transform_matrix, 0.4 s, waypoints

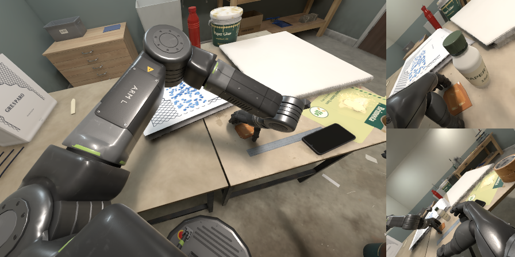R 470 -264 902, -17 98 -11, 99 17 0, 88, tips 15 -5 125, 21 99 126, 4 98 126, -13 99 121, -28 98 105. L 534 77 773, 1 2 -100, -60 -80 -2, 88, tips 15 5 124, 21 -97 125, 4 -98 125, -12 -98 122, -28 -99 105. Camera 156 41 1237, 48 39 -79, 51 -85 -10
right matrix: -0.015 0.985 -0.171 0.470 0.104 0.172 0.980 -0.264 0.994 -0.003 -0.105 0.902; gripper: 0.088; thumb: 0.015 -0.005 0.125; index: 0.021 0.099 0.126; middle: 0.004 0.098 0.126; ring: -0.013 0.099 0.121; little: -0.028 0.098 0.105
left matrix: 0.801 -0.598 0.007 0.534 -0.598 -0.801 0.019 0.077 -0.005 -0.019 -1.000 0.773; gripper: 0.088; thumb: 0.015 0.005 0.124; index: 0.021 -0.097 0.125; middle: 0.004 -0.098 0.125; ring: -0.012 -0.098 0.122; little: -0.028 -0.099 0.105

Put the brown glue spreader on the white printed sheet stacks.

right matrix: -0.015 0.985 -0.171 0.470 0.104 0.172 0.980 -0.264 0.994 -0.003 -0.105 0.903; middle: 0.004 0.099 0.126; little: -0.028 0.099 0.106
left matrix: 0.800 -0.599 0.006 0.534 -0.599 -0.800 0.018 0.077 -0.006 -0.018 -1.000 0.772; gripper: 0.070; thumb: 0.015 -0.005 0.125; index: 0.021 -0.088 0.125; middle: 0.004 -0.090 0.125; ring: -0.012 -0.089 0.122; little: -0.027 -0.095 0.107
